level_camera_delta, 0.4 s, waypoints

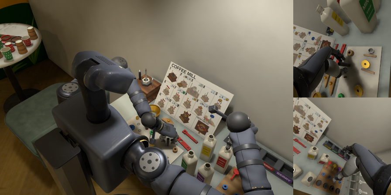R 344 799 590, 0 100 0, 70 0 71, 96, tips 15 -12 123, 21 106 124, 4 106 125, -13 107 122, -28 104 102. L 102 1091 787, 0 99 17, -100 0 1, 26, tips 15 -26 124, 23 -67 125, 6 -67 125, -10 -40 66, -21 -39 59. Base. Camera 1939, -1 70 72, 100 1 0

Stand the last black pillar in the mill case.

R500500500 L500509500500500500500t500500500i500500500m500500500r500500500l500500499 B500500500
